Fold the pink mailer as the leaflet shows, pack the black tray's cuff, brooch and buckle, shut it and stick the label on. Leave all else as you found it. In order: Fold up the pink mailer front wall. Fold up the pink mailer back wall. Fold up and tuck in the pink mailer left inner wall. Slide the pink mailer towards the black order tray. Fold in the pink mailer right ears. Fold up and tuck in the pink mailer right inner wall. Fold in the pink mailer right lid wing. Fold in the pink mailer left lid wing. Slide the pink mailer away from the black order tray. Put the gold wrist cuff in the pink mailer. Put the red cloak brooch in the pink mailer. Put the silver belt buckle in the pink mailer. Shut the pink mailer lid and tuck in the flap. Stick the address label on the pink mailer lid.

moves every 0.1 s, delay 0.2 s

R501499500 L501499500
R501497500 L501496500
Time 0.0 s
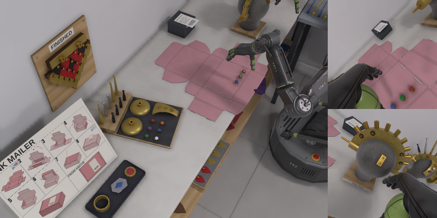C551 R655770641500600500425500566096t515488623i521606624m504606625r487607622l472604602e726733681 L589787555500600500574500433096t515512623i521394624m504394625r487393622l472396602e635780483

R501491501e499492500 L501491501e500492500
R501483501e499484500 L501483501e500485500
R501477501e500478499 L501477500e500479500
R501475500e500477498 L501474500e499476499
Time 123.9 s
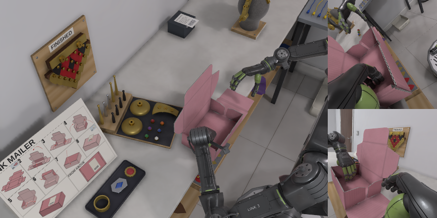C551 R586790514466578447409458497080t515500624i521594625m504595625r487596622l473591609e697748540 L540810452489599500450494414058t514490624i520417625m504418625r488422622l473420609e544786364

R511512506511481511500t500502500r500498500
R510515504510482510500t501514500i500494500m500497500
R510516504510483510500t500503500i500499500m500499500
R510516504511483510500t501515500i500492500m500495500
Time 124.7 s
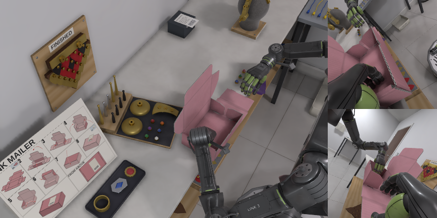C551 R596800519466582454442444441052t516516625i521582626m504584625r487587622l474584611e693754540 L540810452489599500450494414058t514490624i520417625m504418625r488422622l473420609e544786364

R492513488l499501499
R488502484l499503498
R487499482t500502500i500498500m500498500r500498500l498507498
R490488487t500505500l499503498
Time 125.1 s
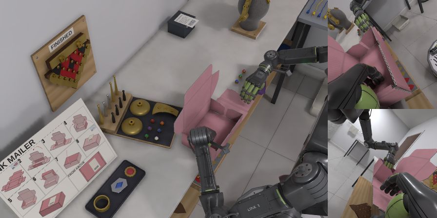C551 R596811518466583455451444434058t515510625i521583626m504583625r487584622l474581611e689761540 L540810452489599500450494414058t514490624i520417625m504418625r488422622l473420609e544786364

R493471493499500501500t501514498i500493499m500496499r500494500l499498498
R494461496498500502500t501524496i500489499m500494499e504486503
R493460496t499500500i500499500m500499500r500499500l500496499e501484504
R487463491501500499500t498491501l499503499e496490504
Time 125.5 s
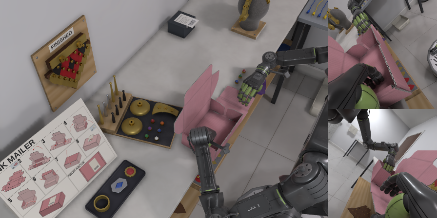C551 R592806513466583455451444434053t516513624i521581625m504581625r487582622l474582611e688761540 L540810452489599500450494414058t514490624i520417625m504418625r488422622l473420609e544786364

R480467485504500497500t498485502
R475472480504500496500t499491500
R474476479503500497500t499496500i500501500
R472482478
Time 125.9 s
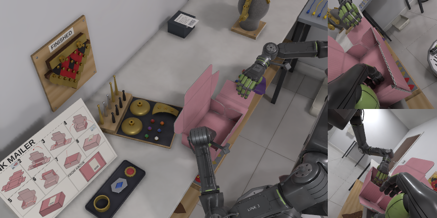C551 R587790509467584456450445433052t515512624i521579625m504580625r487580622l473581609e686756542 L540810452489599500450494414058t514490624i520417625m504418625r488422622l473420609e544786364

R470487476499500501500t500502500
R470492475495500504500t500504500
R470495476492500507500t500501500i500498500m500498500r500498500l500498500e475515498
R471502474493501506500t500508500i500496500r500494500l500494500e475515496
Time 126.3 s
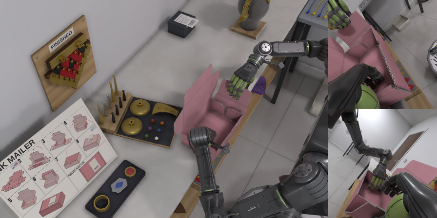C551 R575782499469585458449448432058t515507624i521580625m504580625r487580622l472582609e674759544 L540810452489599500450494414058t514490624i520417625m504418625r488422622l473420609e544786364

R474508472t500508500e476513496
R484510479502500499500t500509500i500496500m500498500r500495500l500495500
R493508489506500495500t500510500i500496500m500497500r500496499l500497500
R497506495508500493500t500512499i500496499l500497500
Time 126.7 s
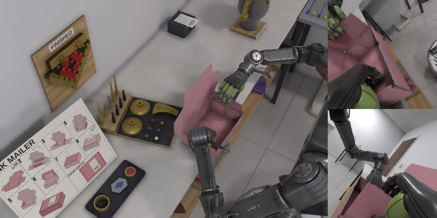C551 R563782488463579452452439437054t515509624i521577625m504578625r487576622l472578609e663765543 L540810452489599500450494414058t514490624i520417625m504418625r488422622l473420609e544786364

R499506498509500493500t501511499i500495499m500496499r500496500l500496500
R499505499507500495500t501511499i500494499m500495499r500496500l500495500
Rt501511499i500494500m500495500r500496500
Rt500510499i500494500m500495500r500496500l500496500
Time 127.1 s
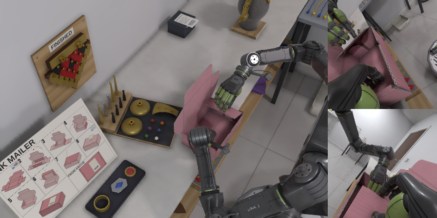C551 R562785485471587461447451430041t515518624i521572625m504575625r487572621l473574609e657760544 L540810452489599500450494414058t514490624i520417625m504418625r488422622l473420609e544786364

Rt500510498i500494499m500494499
Rt500510498i500493499m500494499
R500501500501500499500t501510498i500493499m500494500
R500502499505500496500t501509498i500494499m500495500
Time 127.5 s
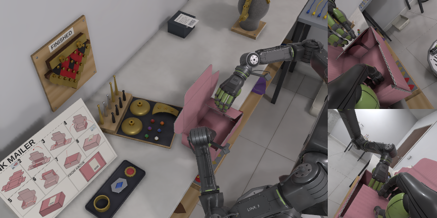C551 R561786485472589464446454429023t516529623i521565624m504569624r487567622l473569609e656760544 L540810452489599500450494414058t514490624i520417625m504418625r488422622l473420609e544786364

R499504498508500494500t501508498i500496499m500496500
R499505498510500493500t499490503i500508502m500503501
R500505499511499492500t498483504i500514502m500510501r500505500l500505500
R500504499512499490500m500512502e481482500
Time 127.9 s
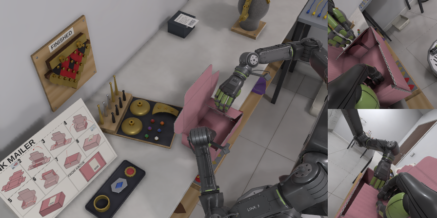C551 R562787485477592469444462426005t517540620i521557623m504562624r487566622l473568609e654757544 L540810452489599500450494414058t514490624i520417625m504418625r488422622l473420609e544786364

R499504499515499488500t499488502i500508501m500507501e475480498
R499504500518499487500t500490501m500501500e469476495
R499504500520498486500t500489500i500508500m500507499r500508500l500508500
R499504500520498486500i500508500m500509500r500509500l500508500
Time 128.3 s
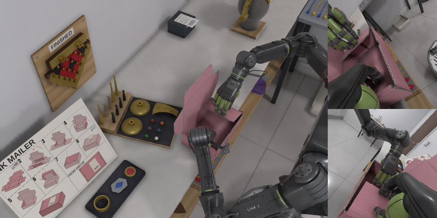C551 R562789486491599488441485420032t515524624i521571625m504573626r487571622l473573609e646750544 L540810452489599500450494414058t514490624i520417625m504418625r488422622l473420609e544786364

R500504501516499488500t500495500i500508500m500507500l500507500
R502503503509499493500i500506500m500502500r500503500
R504504504504500497500m500499500
R504504505502500499500
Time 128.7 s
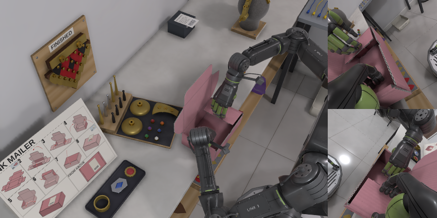C551 R563791487511598515443519420050t515514624i521579625m504580625r487579622l473581609e632741540 L540810451489599500450494414058t514490624i520417625m504418625r488422622l473420609e543786364

R504504505t500498500i501502500m500501500r500502500l500503500
R504506505501500499500
R505511507499500501500m500502500l500502500
R506520509493500505500i500499500
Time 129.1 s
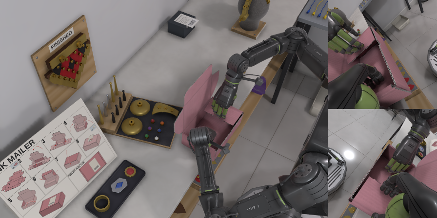C551 R564792489513597519444524420053t515514624i521583625m504580625r487580622l473582609e632741540 L540810452489599500450494414058t514490624i520417625m504418625r488422622l473420609e543786364

R507525509489500508500t500505500i499495500m500495500r500495500l500496500
R506523508490500507500
R504519505492500505500i500495500m500501500l500496500
R502516504494500504500t501503500i500498500m500499500r500497500l500496500
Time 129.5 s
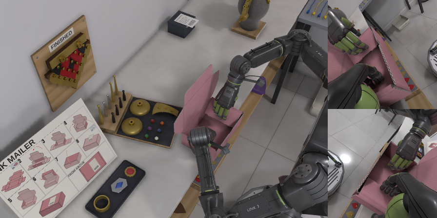C551 R566800492507599511443513419054t515513624i521582625m504582625r487581622l473583609e640747543 L540810451489599500450494414058t514490624i520417625m504418625r488422622l473420609e543786364

R502513503495500504500t501505499i500497500r500499500
R502507503t501506499i500496500m500497500l500497500
R501501502t500506499m500497500r500499500l500497500
R501499502i500496500m500497500
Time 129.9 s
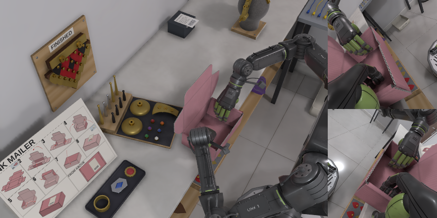C551 R567807493500600501443501418046t515519624i521579625m504580625r487577622l473578609e647753544 L540810451489599500450494414058t514490624i520417625m504418625r488422622l473420609e544786364

R501498502t500503500i500495500m500497500l500497500
R501498502t500502500i500495499m500497500
R501498502t500502500i500495499m500497500r500499500l500498500
R501498502t500502500i500495499m500496500r500499500l500498500
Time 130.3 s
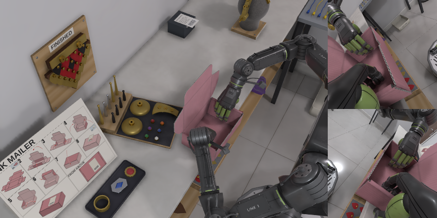C551 R567807494500600500443500418037t516525623i521577626m504577625r487576622l473574609e648753544 L540810451489599500450494414058t514490624i520417625m504418625r488422622l473420609e544786364

R501497502t500503500i500495500r500499500l500498500
R501497502t500504499i500494499m500496499r500499500
Rt500505499i500494499m500496499r500498500l500498500
R501498501t500506499i500493499m500495499l500498500
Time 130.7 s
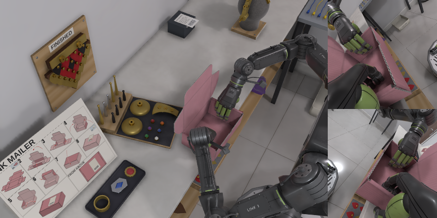C551 R568806494500600500443500418033t516527623i521575625m504575626r487575622l473572609e648753544 L540810451489599500450494414058t514490624i520417625m504418625r488422622l473420609e544786364

R501497501t500506499i500492499r500498500
R500496501t500505499m500495499r500498500l500498500
Rt500506499i499491499m500494499l499498500
R501497501t500506499i499490499m500494499r500498499
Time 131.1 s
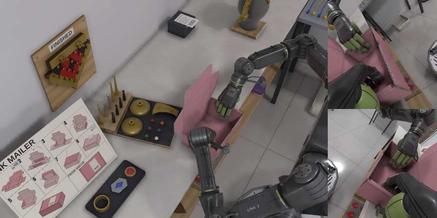C551 R568806494500600500443500418026t516533622i521573625m504574625r487573622l473570609e648753544 L540810451489599500450494414058t514490624i520416625m504418625r488422622l473420609e544786364

R501497502t501506498i499489498m500494499r500498499l500498500
R500496502t501508497i500488497m500492498r500498500l500497500
R500496502t501509497i500487497
R500496502t501510497i500486497m500492498
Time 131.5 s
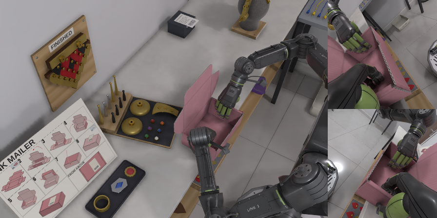C551 R568805494500600500443500418021t516536622i521571626m504572626r487571621l472568609e648753544 L540810451489599500450494414058t514490624i520416625m504418625r488422622l473420609e543786364

R501495502t501511496m501492498r500497499
Rt501513495i499486496m501491497l500499500
Rt501515494i499485496m500491497l500498500
R500497501t501516494i499484496m500491497
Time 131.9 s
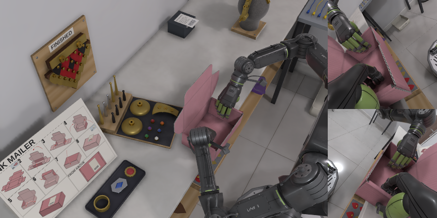C551 R568805494500600500443500418019t516536622i521570626m504571626r487570622l472566609e648753544 L540810452489599500450494414058t514490624i520416625m504418625r488422622l473420609e543786364

Rt502517494
Rt502518493i499484496m501490498l500498500
R500496501t502520492i499483495m500490497
Rt502521491i499482495m500489497
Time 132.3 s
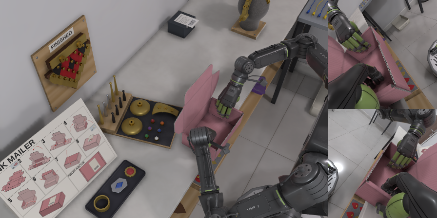C551 R568804494500600500443500418018t516536622i521569626m504570625r487569621l472565609e648753544 L540810452489599500450494414058t514490624i520416625m504418625r488422622l473420609e544786364

R500495501t502522490i500481494m500489496l501497499e501495501
Rt502524489i500481494m501488496e500494501
R499495501t503525488i500481494r500498500
hold
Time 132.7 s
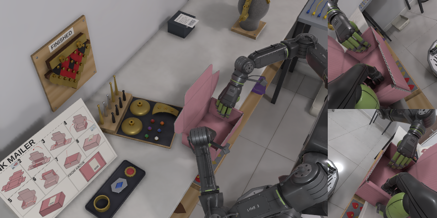C551 R568804494500600500443500418016t516537622i521568626m504568626r487569621l472564609e648752544 L540810452489599500450494414058t514490624i520416625m504418625r488422622l473420609e544786364

Rt503525487i499483494m500491497r500498500l500499500
R499495499t503525488r500497500
Rt503526487i499486495m500494498
Rt503527486i499485495r500497500l500499500
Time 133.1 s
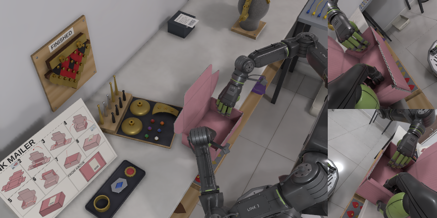C551 R568804495500600501443501418004t516542621i521560624m504561624r487567621l473562609e649751544 L540810452489599500450495414058t515490624i520416625m504418625r488422622l473420609e544786364

R499498498t503528485i499483494m500492498r500497500
R498504497t504529484i499482493m500491497
R498509497t504530483i499481493r501497499
R498513497t504532481m501491497r501497499l500499500
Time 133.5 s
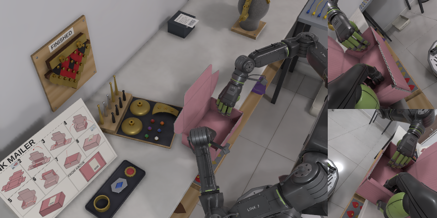C551 R568804495500600500443500418004t516542621i521561625m504561624r487563621l473562609e649751544 L540810452489599500450495414058t515490624i520416625m504418625r488422622l473420609e544786364

R499516497t502521490i499489496m500495498r500498500
R499516498t500504499i499498500m500499500r499500500l500501500
Rt500499500i499502500m499502500r499503500l500502500
Rt500497500i500505500m500505500r500505500l500505500
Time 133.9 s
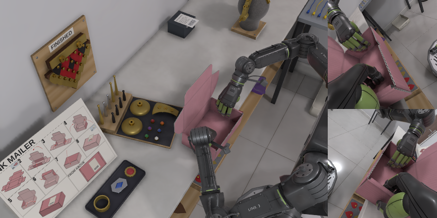C551 R568805495498600500443499418003t516541622i522559625m504560624r488561620l473561609e649752544 L541810452488599500450494414058t514490624i519417625m504418625r488422622l473420609e544786364

Rt500491500i500509500m500509500r500509501l500509500
Rt500486501i500511500m500509501r500506501l500509500
Rt499485502i500506501m500505501r500504501
R500500499t499492502
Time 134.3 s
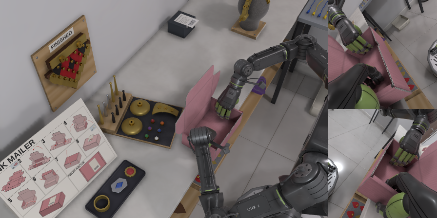C551 R568809495500600500443500418013t516536622i522564625m504565624r487566621l473566609e648754544 L540810452489599500450494414058t515490624i520416625m504418625r488422622l473420609e544786364

hold
Ri499499500
R499492500499500501500
R498475501496500502500
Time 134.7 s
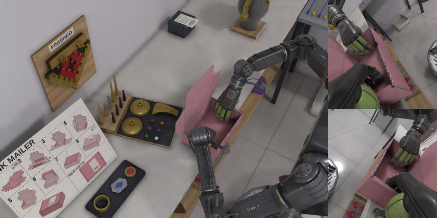C551 R568809494500600500443500418032t515523624i522570626m504570625r487570622l473572609e648754544 L540810452489599500450494414058t515490624i520416625m504418625r488422622l473420609e544786364

R498461501493500504500t500498500i500502500m500502500r500503500l500502500
R497459501491500507500
R496465502487500509500r500502500
R495471501482500512500e516506501
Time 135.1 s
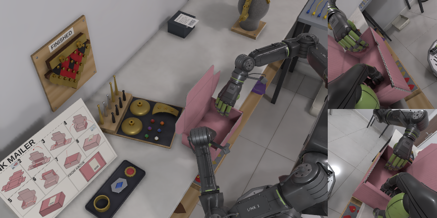C551 R567797494495600493443491418033t515523625i521571626m504571625r487571622l473573609e652751545 L540810452489599500450494414058t515490624i520416625m504418625r488422622l473420609e544786364

R494479501479500514500t500502500i500498500m500498500r500498500l500498500
R494487500478500515500
R493494498478501516500
R493500497478501516500
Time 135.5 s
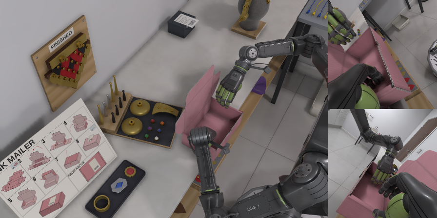C551 R565786494480593470447464423035t515522625i521572626m504571625r487572622l473574609e657754545 L540810452489599500450494414058t515490624i520416625m504418625r488422622l473420609e544786364

R494506497481500513500
R496513498490500507500e502529489
R498517498
R500516498
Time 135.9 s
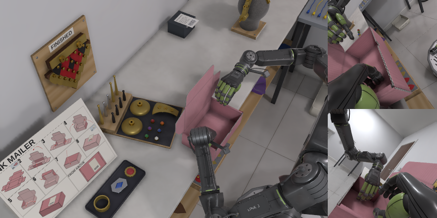C551 R561785492461573444458432440031t515524625i521570626m504570625r487571622l473572609e662768541 L540810452489599500450494414058t515490624i520416625m504418625r488422622l473420609e544786364

R500514500
R500515500t500495500
R500517499t500490501
R500519499t500485502
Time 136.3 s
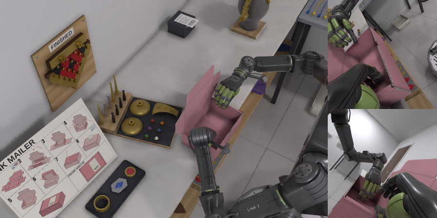C551 R561790492459570442460429442023t515532623i521570626m504570625r487571622l473572609e662774539 L540810452488599500450494414058t515490624i519416625m504418625r488422622l473420609e543786364

R500520499t500480504
R499519498t500475505
Rt500470505
Rt500465505
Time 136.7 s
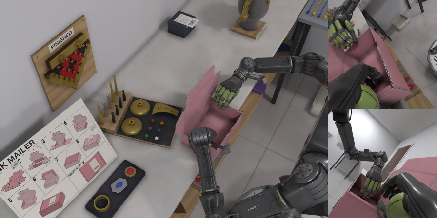C551 R561792492458571443460429442013t515542620i521570626m504570625r487571622l473572609e662775539 L541810451488599500450494414058t514490624i519416625m504418625r488422622l473420609e544786364

Rt500462505
Rt500459504
Rt501456503
Rt501455502
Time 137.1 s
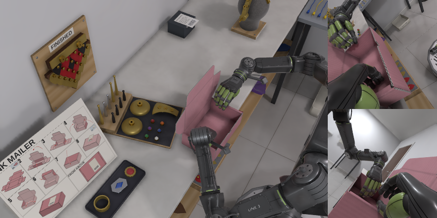C551 R561792492459571443460430441015t515540621i521570626m504570625r487571622l473572609e662775539 L541810451488599500450494414058t514490624i519416625m504418625r488422622l473420609e544786364

Rt501455502r500499500
R500514498t502454500i500502500m500502500r500502500l500502500
R501506498
R502498498m500502500
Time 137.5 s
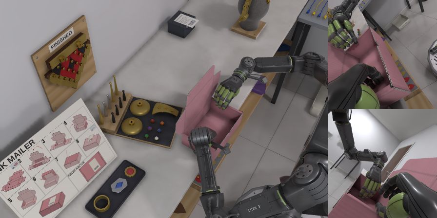C551 R561791492458571443460430441020t516535623i521570626m504570625r487570622l473572609e661774539 L540810451488599500450494414058t514490624i519415625m504418625r488422622l473420609e544786364

R503491500t505463498e504495502
R506482500t505470498e506489505
R509474499t505479498e507486506
R507477499t503490498e506488505 L502501495r500499500l500499500
